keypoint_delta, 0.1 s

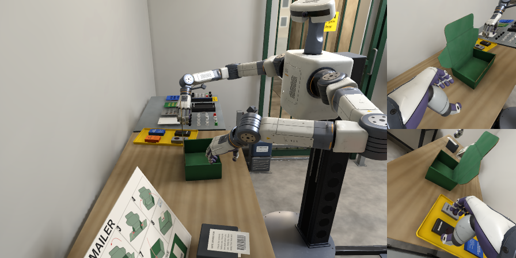R -53 576 1389, 1 100 0, -16 0 -99, 64, tips 15 7 124, 21 86 125, 4 87 125, -13 87 122, -28 89 109. L 100 497 837, 17 91 39, 91 0 -41, 54, tips 15 -12 124, 21 -82 126, 4 -82 126, -13 -82 121, -28 -84 109. Base. Camera 1528, -1 42 91, 100 3 0

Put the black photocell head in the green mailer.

R503498500499500496500500505t500500500i500499500m500499500r500500500l500499501 L503498500504501498496501502t500500500i500500500m500500500r500500500l500501500 B515498503
